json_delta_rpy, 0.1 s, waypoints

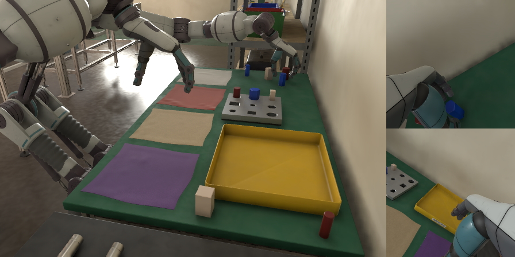R 584 -302 1036, 0 0 -100, 100 0 0, 119, tips 21 -13 152, 30 130 154, 6 130 155. L 938 421 860, 0 0 -100, -100 -6 0, 54, tips 21 -21 153, 30 -95 155, 5 -95 154. Base. Camera 840 -1034 1303, -20 86 -47, 97 23 0

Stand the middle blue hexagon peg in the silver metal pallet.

{"right": {"position": {"x": 0.2, "y": 0.1, "z": -0.8}}, "left": {"position": {"x": 0.0, "y": 0.0, "z": -6.0}, "rotation": {"roll": 0.0, "pitch": 0.0, "yaw": 0.1}, "thumb": {"thumb_x": 0.1, "thumb_y": -0.4, "thumb_z": 0.0}, "index": {"index_x": 0.0, "index_y": -0.1, "index_z": 0.0}, "middle": {"middle_x": 0.0, "middle_y": -0.1, "middle_z": 0.0}}, "base": {"forward": 0.5, "left": 0.4, "turn_left": 0.0}}
